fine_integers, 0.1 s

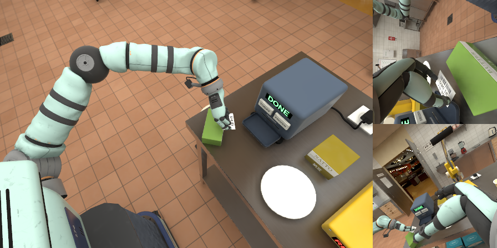R 381 -261 323, 39 90 -20, 92 -39 0, 81, tips 13 -10 103, 18 89 104, 3 90 105. L 643 87 79, 43 -27 -86, 54 84 0, 28, tips 13 -10 105, 13 -64 106, 5 -37 58. Camera 389 -148 647, 21 46 -86, 84 -54 -8
38130,-26051,32278,-16763,-11049,-13691,8060,1259,-1032,10331,1784,8896,10429,338,8961,10529,64279,8711,7882,7395,25184,-1968,2838,1273,-954,10489,1296,-6425,10568,519,-3680,5767

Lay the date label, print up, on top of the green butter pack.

38160,-26030,32267,-16767,-11045,-13686,8060,1258,-1031,10331,1785,8896,10429,337,8961,10529,62685,10383,7829,9165,24692,-2445,1340,1307,-1307,10479,1331,-6054,10536,516,-3679,5839
